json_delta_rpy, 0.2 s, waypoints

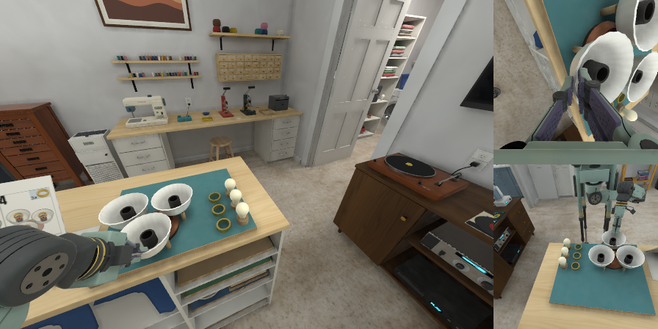R 547 156 119, 50 -11 -86, 83 -22 51, 7. Base. Camera 240 -30 530, 79 -29 -54, -34 -94 0

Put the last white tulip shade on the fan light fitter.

{"arm": {"position": {"x": 0.0, "y": 0.0, "z": 0.3}, "rotation": {"roll": 0.1, "pitch": -0.1, "yaw": 0.0}, "grip": 0.18}, "base": {"forward": -0.1, "left": 0.1, "turn_left": 0.0}}
